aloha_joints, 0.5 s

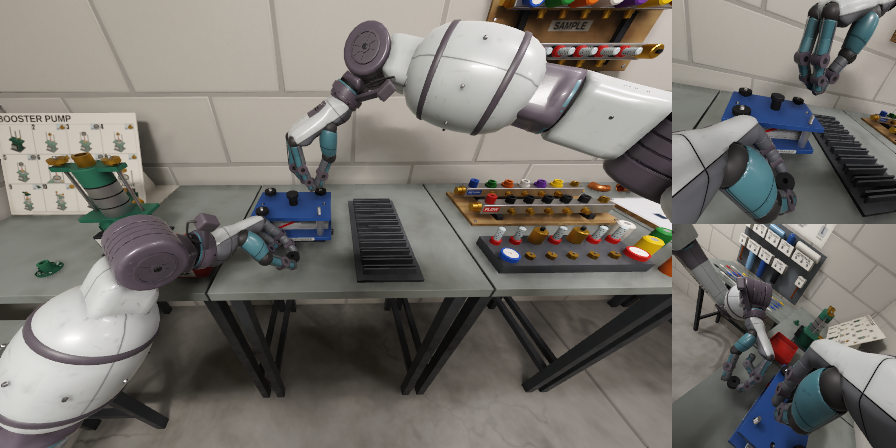R joints 135 32 -85 91 121 -70 -40, 729 35 998, 0 1 -100, -15 99 1, 0, tips 22 50 153, 33 64 155, 8 63 154. L joints 56 37 -12 137 51 -78 67, 626 92 865, 3 -71 -70, -100 -6 1, 11, tips 21 -37 153, 23 -81 154, 9 -56 79. Torso joints 267. Base. Head -1 37. Camera 269 -2 1228, 79 -2 -61, -3 -100 0
[0.971, 0.639, -0.214, 2.383, 0.893, -1.365, 1.161, 0.09, 0.021, -0.037, 0.153, 0.023, -0.081, 0.154, 0.009, -0.056, 0.079, 2.362, 0.564, -1.475, 1.596, 2.114, -1.227, -0.706, 0.00, 0.022, 0.050, 0.153, 0.033, 0.064, 0.155, 0.008, 0.063, 0.154, 0.267, 0.000, 0.000, 0.000, -0.025, 0.654]

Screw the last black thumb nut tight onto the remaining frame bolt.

[0.918, 0.629, -0.231, 2.359, 0.850, -1.317, 1.135, 0.00, 0.022, -0.049, 0.150, 0.024, -0.070, 0.151, 0.009, -0.056, 0.079, 2.361, 0.563, -1.476, 1.594, 2.115, -1.228, -0.707, 0.00, 0.022, 0.052, 0.152, 0.033, 0.064, 0.154, 0.009, 0.062, 0.153, 0.267, 0.000, 0.000, 0.000, -0.024, 0.654]
